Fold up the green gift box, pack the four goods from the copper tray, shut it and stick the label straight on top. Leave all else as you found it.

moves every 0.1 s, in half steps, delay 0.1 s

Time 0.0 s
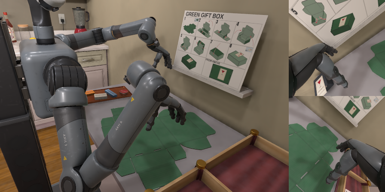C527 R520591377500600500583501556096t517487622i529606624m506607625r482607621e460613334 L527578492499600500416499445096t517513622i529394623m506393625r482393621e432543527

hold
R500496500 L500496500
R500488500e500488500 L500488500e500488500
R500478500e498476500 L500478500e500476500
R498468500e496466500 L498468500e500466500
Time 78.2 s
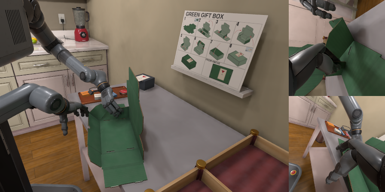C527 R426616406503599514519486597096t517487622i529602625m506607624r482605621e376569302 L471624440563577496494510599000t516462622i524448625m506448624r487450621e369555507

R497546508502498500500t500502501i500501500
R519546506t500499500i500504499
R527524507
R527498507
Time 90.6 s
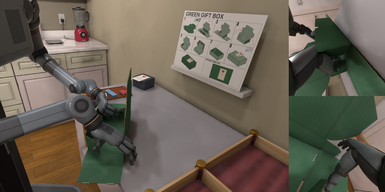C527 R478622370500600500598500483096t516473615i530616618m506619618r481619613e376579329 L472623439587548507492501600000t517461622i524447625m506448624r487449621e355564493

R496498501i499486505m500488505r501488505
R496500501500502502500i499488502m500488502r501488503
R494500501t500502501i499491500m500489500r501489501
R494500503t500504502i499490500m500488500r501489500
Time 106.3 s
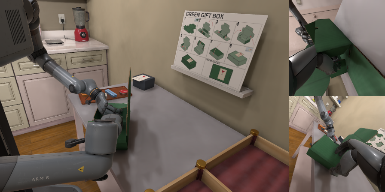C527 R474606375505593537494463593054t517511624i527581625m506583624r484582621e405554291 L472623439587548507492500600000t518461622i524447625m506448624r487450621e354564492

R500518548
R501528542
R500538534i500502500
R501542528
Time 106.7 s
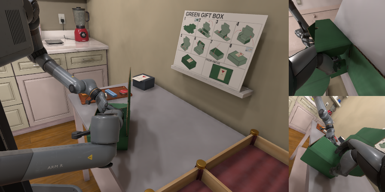C527 R474609386505593538494463593055t517511624i527583625m506583625r484582621e409557296 L472623439587548507492500600000t518461622i524447625m506448624r487450621e354564492

R500528514
R501512504i500499500
hold
hold
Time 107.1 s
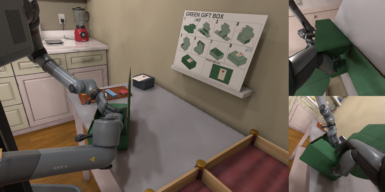C527 R474615389505592538494463593056t517511624i527583625m506583625r484582621e409560300 L472623439587548507492500600000t518461622i524447625m506448624r487450621e354564492

R501502506492502501500
R501504510482502502500t500503500i500497500m500497500r500497500
R501504512478502501500t500504500i500498500m500499500
R501506510478500501500t500513499i500493500m500496500
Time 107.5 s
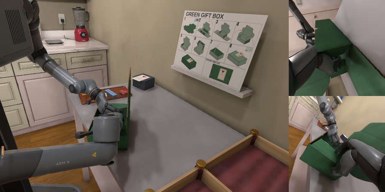C527 R474615390505595532495469595054t517511624i527582625m506582625r484582621e411558299 L472623439587548507492500600000t518461622i524447625m506448624r487450621e354564492

R501510508474500501500t501521497i499489499m500494499
R501514504468502500500t502526494i499485498m500491498r500495500e539474507
R500516504464502500500t502524494
R500518504464502500500t503521495i499488498m500493499r501494500
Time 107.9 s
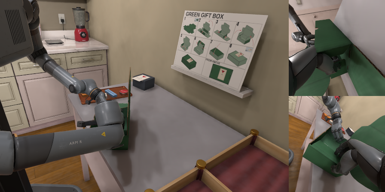C527 R474617390505599511496489599035t516523623i526574624m506575624r485579621e419553299 L472623439587548507492500600000t518461622i524447625m506448624r487450620e354564493

R500522504466502500500t503516496m500495500r501492500
R500524500470500500500t503515497i499490498m500496500
R500522498482500500500 Lt502476489r500502499
R500518496t502514496m500498500
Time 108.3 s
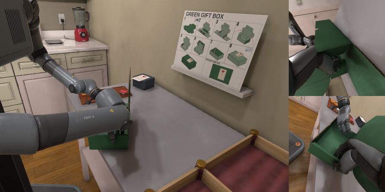C527 R474621389506599486497514599020t517531621i525565623m506568623r485570621e428547303 L472623439587548507492500600000t518461622i524447625m506448624r487450620e355564493

R499516492504500502500t502515495i500496499
R499516490510500503500t502518495i499492499m500495500r500498500
Rt502516496r500496500
R499516494502498500500t502514496
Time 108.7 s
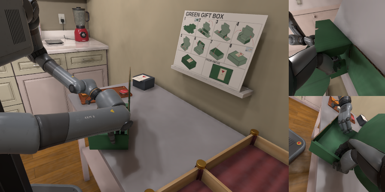C527 R474621388505599487498513599017t516533621i525565623m506567623r486568621e427548302 L472623439587548507492500600000t518461622i524447625m506448624r487450620e354564492

Rt502510497i500494499r500497500
Rt501506498i500497499m500498499r500498499
Rt501503499i500499500m500499499
R501514494t500500501i500501501m500501500r500499500
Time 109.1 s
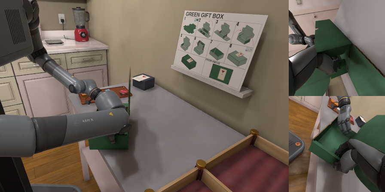C527 R474621388506599489497511599016t516533622i525564623m506566623r486565621e426548302 L472623439587548507491500600000t518461622i524447625m506448624r487450620e354564492

R500506496r500501500
R500502496502500502500t501506498i500496499m500499500
R502500496513498508500t502516495i499490497m500496499r500499500
R502500496519496508500t502521492i499487496m500494498r500498499
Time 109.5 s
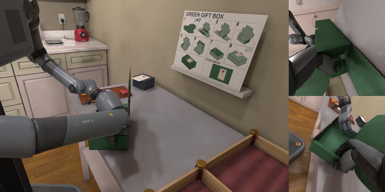C527 R474622387505599491497509599018t517532622i525566624m506567623r486566621e425549301 L472623439587548507491500600000t518461622i524447625m506448624r487450620e354564492

R502500498t502519493m500494498
R502500500504500500500t502520493i499485496m500491498r500497499
Rr500498500
hold
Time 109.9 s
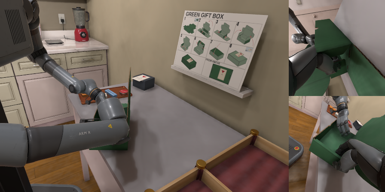C527 R474622387502600498495502600014t517534622i525565624m506565623r486565620e423550301 L472623439587548507492500600000t518461622i524447625m506448624r487450620e354564492

Rt502521492i499486495m500492497r500498500
R500502504498500502500
R500502504494500501500t503520492i499489496m500493497r500498500
R503504504494500499500m500494498r500498500 L504514500
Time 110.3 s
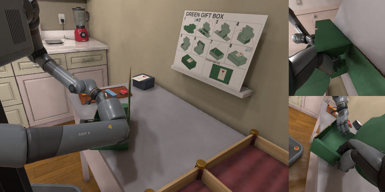C527 R474622387502600498496502600007t516537621i525560623m506561622r486562620e423550301 L472623439587548507492500600000t518461622i524447625m506448624r487450620e354564492

R511504505 L512514499
R522502505i499489497m500494498r500498500 L524514499
R534502504500500502500m500494498r500498500 L538514499500502496500
R538502503500502502500t503519493 L544514501500502496500
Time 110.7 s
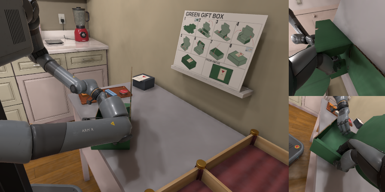C527 R476622387502600495496505600005t516538621i525559623m506559622r486561620e425550303 L474623439587548507492500600000t518461622i524447625m506448624r487450620e357565493

R532502504t503520492i499489496m500493497r500498499 L538514501
R520502502r500497499 L524514501500500496500
R508504503 L510514499
hold
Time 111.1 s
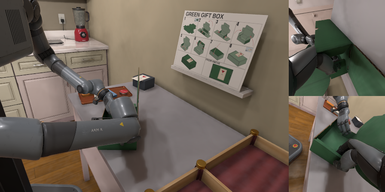C527 R483622387502600495497505600004t516538621i525558623m506559622r486560620e428550306 L481623439587548506494500600000t518461622i524446625m506448624r487450620e365565495

R502502502
hold
L502512502500500500500t501485494i499511496m500504498r500501500
L501508510499500508500t500497499i500502499m500501499r500501500
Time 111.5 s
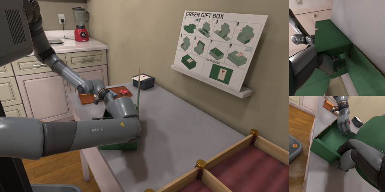C527 R483622387502600495497505600004t516538621i525558623m506559622r486559620e428550306 L481624439587549505494500600000t518461622i524446625m506448624r487450620e365565495

L502502516498502514500t500501500i500499500m500499500r500499500e512486520
L502496520500502518500t500501500i500499500m500499500r500498500e519480529
L502492518500502520500t500501500i500498500m500498500r500497500e526474535
L500490518500502520500t500502500i500497500m500497500r500497500e530470536
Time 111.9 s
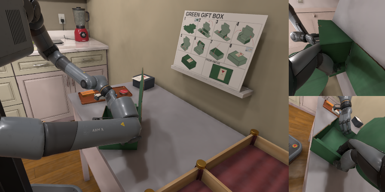C527 R483622387501600495497505600004t516538621i525558623m506559622r486559620e428550306 L481623443580560504496500600002t517464623i524445625m506446624r487447621e369561502

L500488518499502524500t500508500i501490500m500489501r499493500e532466536
L496486518498502530500t500515500i501486500m500488500r498483500e536462535
L494484519498500536500t500518501i501486500m500485500r498480500e538460533
L492484519499500538500t500512501i501488500m500487500
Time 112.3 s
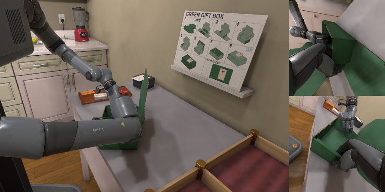C527 R483622387502600495497505600004t516538621i525558623m506559623r486559620e428550306 L480621446567574502497500600022t517473623i525434625m506436624r486436621e374555507

L490488515499500538500t500505500
L485492508499500538500m500496500
L480494502497500538500
L476498497497500538500
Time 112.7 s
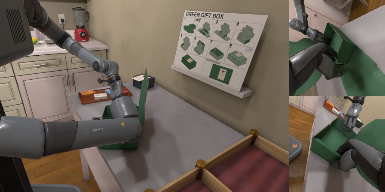C527 R483622387502600495497505600004t516538621i525558623m506559622r486559620e428549306 L476619449543590501497500600040t517481623i526425625m506425625r485425621e383547513

L479500491498496536500
L487500478498488530500
L495502463497478526500
Rt503519493m500492497 L500504450497472522500
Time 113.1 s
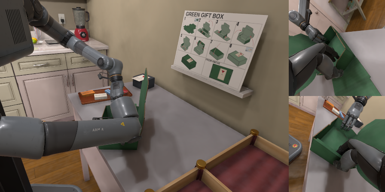C527 R483622387502600495497505600004t516538621i525558623m506559622r486559620e428549306 L471619445519598501491500600040t517481623i526425625m506425624r485425621e389546513

L505502444498468518500
L503500446496466514500
L498500449495466511500t499500501
L494500453495464509500
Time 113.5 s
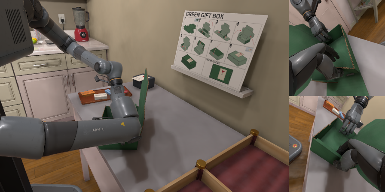C527 R483622387502600495497505600004t516538622i525558623m506559623r486559620e428549306 L471620434505600502467500594041t517482623i526425625m506425624r485425621e392553507

L494500455497464508500
Ri500490496m500492496r500497499 L491500459498464504500t500498500
L492488467498462500500t501498500
R500504500 L502460482500462498500
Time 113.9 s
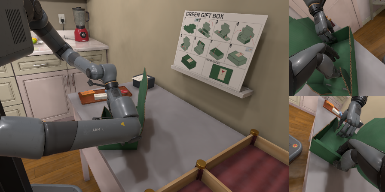C527 R483622387502600495496505600004t516538622i525558623m506559623r486560620e428549306 L469619424500600500442500582041t516482624i526425625m506425624r485425621e388561500

L506446485504466502500
L494456469511472509500
L483466456514476514500
L478472449512478514500
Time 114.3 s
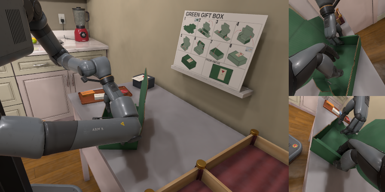C527 R483622387502600495496505600004t516538622i525558623m506559623r486559620e428549307 L468609419495600505424493565040t517481624i526425625m506425624r485425621e385567493

L476474449507478509500
L474476450502478502500
L474482450497480496500
L474492450494480487500
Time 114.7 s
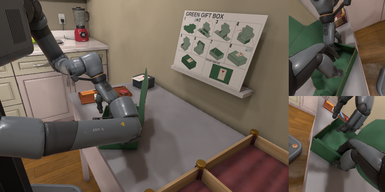C527 R483622387502600495497505600004t516538622i525558623m506559623r486559620e428549307 L463604408490599507415488551040t517481624i526425625m506425624r485425621e388573483

L478502451490480481500
Ri500491497 L484512452491482479500
L489518456492488483500
L494518465495494491500
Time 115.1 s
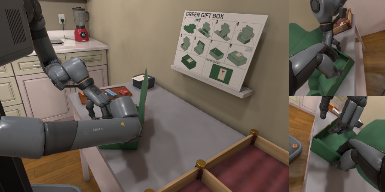C527 R483622387502600495497505600004t516538622i525559624m506559623r486559620e428549307 L458605397502600500408502538040t517481624i526425625m506425624r485425621e381576476

L499516476
L501510488
hold
hold
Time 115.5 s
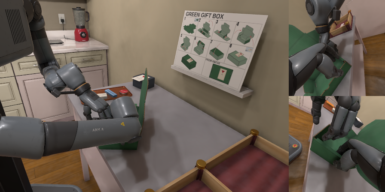C527 R483622387502600495496505600004t516538622i525559624m506559623r486559620e428549307 L458607392505600498407505536040t517481624i526425625m506425624r485425621e379577472

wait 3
Rt503518493i500490497m500491495 L500500502
hold
L500500500
hold
hold
Rt502516495i500492497m500492496 L500510502
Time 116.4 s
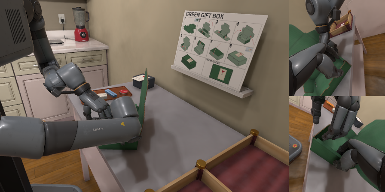C527 R483622387502600495497505600004t516538622i525558624m506558622r486559620e428549307 L458607392505600498407505536040t517481624i526425625m506425624r485425621e379577472

R500506498t502512496i500493497m500493496 L501520506500502500500
Rt502510497i500494498m500494497r500498499 L501522506
R500508498t502509497i500495498m500495498 L502518502
Rt501508497m500496498 L500522502
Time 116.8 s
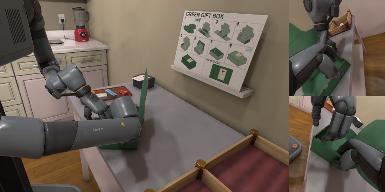C527 R483622387502600495496505600005t516537622i525558624m506558622r486559620e428549307 L458610393505600498407506537040t517481624i526425625m506425624r485425621e378577473

R500508498i500496499m500496499r500499500 L500526502
Ri500497499m500497499 L500532504i500499500
R502508498t502508498i500497499 L500536504
Ri500496499 L498536504i500498501
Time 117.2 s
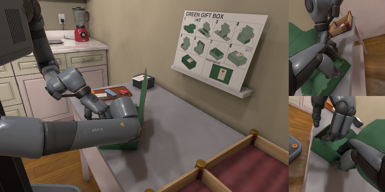C527 R483623387502600495497505600005t516537622i525559624m506559623r486559620e428550307 L459611393508600496408509537039t517481624i526427624m506425624r485425621e377577474

Ri500496499 Li500497501
Lt500501500i500496502
Rt501506498i500497499m500497499 L498532504507500507500
Rt500502500i500499500m500499500r500499500
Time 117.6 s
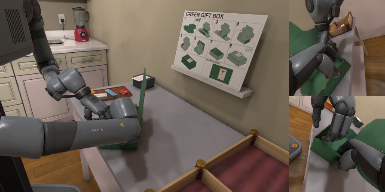C527 R483623387502600495497505600006t516537623i525559624m506559623r486559620e428550307 L459611393508600495408510537039t517481624i526427623m506425624r485425621e377577474

Rt500499500i500501500m500501500r500501500 Li500495502
Rt500499500i500502500m500502500r500502500
Rt500498500i500502500m500502500r500503500
Rt500498500i500503500m500503500r500503500 Li500494502
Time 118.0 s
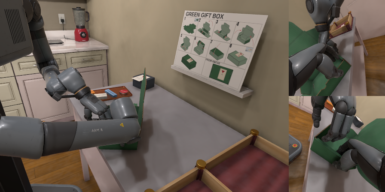C527 R483623387502600495497505600008t516535623i525560624m506560623r486560620e428550307 L459611393509599495408510537039t517482624i526427624m506425624r485425621e377577474

Rt500494500i501506500m500506500r499507500
Rt501493500m500505501 Li501493502
Rt501494500i500505500m500504501 L498534504i501493502
Rt501496501i500502501m500502502 Li501492502
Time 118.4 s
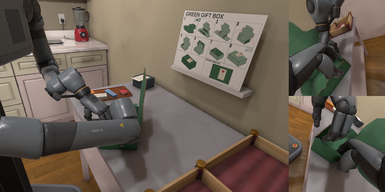C527 R483623387502600495497505600020t516529623i525566624m506566623r486567620e428550307 L459611393509599495408510537039t517482624i526427624m506425624r485425621e377577474

Ri500501501m500502501r500501501
hold
Rt500499500
Li500498501
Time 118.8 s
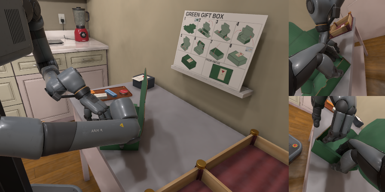C527 R483623387502600495497505600025t517526624i525568625m506568625r486568621e428550307 L459611393509599495408510537042t517482624i526421625m506425624r485425621e377577474

Li500499501
Li500500501
Li500501501
R504504499i500501500 Li500501501
R506504497 Li500502501
Li500502500
Li500503500
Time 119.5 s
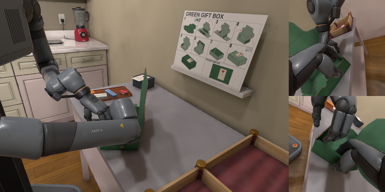C527 R483623387502600495497505600026t517525624i525568625m506568625r486568621e428550307 L459611393509599495408511537042t517482624i526422626m506425624r485425621e377577474

hold
Li500504500
L500526504
L502508502i500504500
L505490507507498509500i500505500
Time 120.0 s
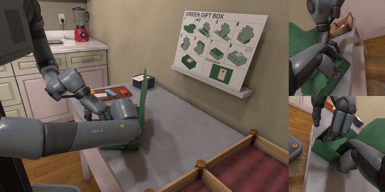C527 R483623387502600495497505600026t517525624i525568625m506568625r486568621e428550307 L459611393509599495408510537042t517482624i526422625m506425624r485425621e377577474

L508474517
R500502500499500492500 L508460533
R498504500501500478500 L504458553i500499499
R498506500502500470500 L510470562501504504500t500504499i501494499m500496500r500496500
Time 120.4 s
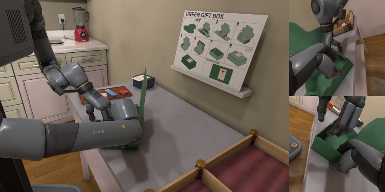C527 R484624387504600495497505600026t517525624i525568625m506568625r486568621e428550306 L460606397505600498407506537039t517482624i526427625m506425624r485425621e378577475

R498506500502498468500 L524488553503514510500t500510500i501488500m500490500r499490500
R500506498502498468500 L533500546502520514500t500515500i501484500m500485500r499486500
R500508498502500468500 L535506545502522514500t500514500i501486500m500486500r499486500
R500508500502500468500 L533504544502522512500
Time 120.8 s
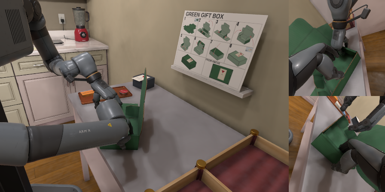C527 R484625387528596496497505600026t517525624i525568625m506568625r486568621e423550301 L464602409499600499411499545058t517490624i527416625m506416625r484416621e382573484

R498508500500498468500 L531502544503522510500
R498508500500498468500 L529502546503522508500
R500508500502498468500 L527502546503522508500
R500510498502498468500 L524504547503522506500
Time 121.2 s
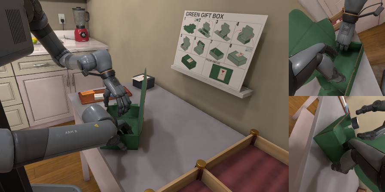C527 R485626387553585498497504600026t517525624i525568625m506568625r486568621e416552297 L472603420490599503422490561075t517499624i528408625m506407625r483407621e392566493

R500510498502498468500 L524502547501524504500
R500506498501500474500t500505500i499494500m500495500r501494500 L520504549500524502500
L516504552498522500500
R498502500t500505500i499494500m500495500r501494500 L513504554496520498500
